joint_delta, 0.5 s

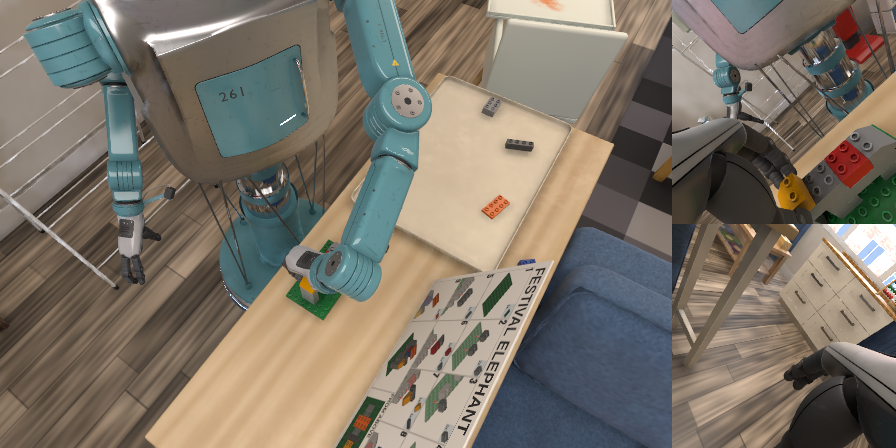R joints -56 -12 19 118 -8 -22 31, 90 -347 695, 0 0 -100, 77 -64 0, 96, tips 15 -12 123, 21 106 124, 4 106 125. L joints 72 -8 -83 44 103 -91 -106, 412 -56 861, -2 1 -100, 91 42 -2, 31, tips 15 -23 124, 23 -69 125, 7 -68 125. Torso joints 331. Base. Camera 754 -171 1658, -46 24 -86, 50 87 -3

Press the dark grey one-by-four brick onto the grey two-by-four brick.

Rt500500500i500500500m500500500 L559535479586565496560514t500506500i500493500m500492500
